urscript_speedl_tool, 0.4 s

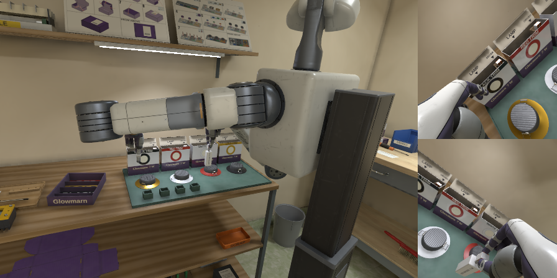R 29 357 1033, -5 99 13, -36 -14 92, 0, tips 15 35 124, 16 57 125, 6 44 64, -10 41 57, -21 41 52. L -278 408 973, 0 100 0, 25 0 -97, 96, tips 15 9 124, 24 -103 125, 6 -103 125, -10 -40 66, -21 -39 59. Camera 564, 2 31 95, 100 -7 0

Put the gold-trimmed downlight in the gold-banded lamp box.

speedl(in_tool([-0.220, 0.147, -0.030, 0.00, 0.00, 0.00]), a=5) # right
rq_move(255) # right
set_thumb([0.000, 0.000, 0.000]) # right
set_index([0.000, 0.000, 0.000]) # right
set_middle([0.000, 0.003, 0.001]) # right
set_ring([0.000, 0.000, 0.000]) # right
set_little([-0.001, 0.002, -0.002]) # right
speedl(in_tool([0.045, -0.018, 0.110, -0.01, 0.01, -0.24]), a=5) # left
rq_move(0) # left
set_thumb([0.000, 0.000, 0.000]) # left
set_index([0.000, 0.000, 0.000]) # left
set_middle([0.000, 0.000, 0.000]) # left
set_ring([0.000, 0.000, 0.000]) # left
set_little([0.000, 0.000, 0.000]) # left
